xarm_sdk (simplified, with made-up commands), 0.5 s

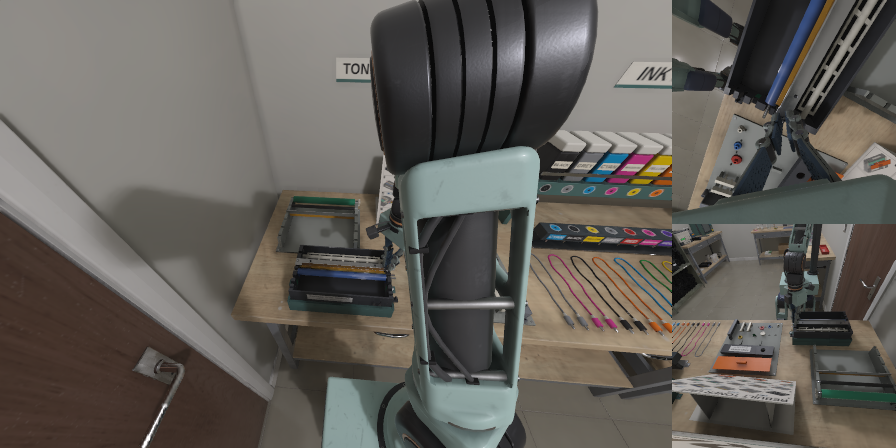R 409 13 1005, 0 0 -100, 75 67 0, 8. Base. Camera 1 142 1561, 71 6 -70, 8 -100 0
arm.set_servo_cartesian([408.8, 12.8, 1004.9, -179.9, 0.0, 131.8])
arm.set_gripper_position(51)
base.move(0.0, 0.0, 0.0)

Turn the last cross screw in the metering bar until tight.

arm.set_servo_cartesian([408.9, 12.8, 1004.8, -179.9, 0.3, 125.6])
arm.set_gripper_position(89)
base.move(-0.1, 0.0, 0.0)
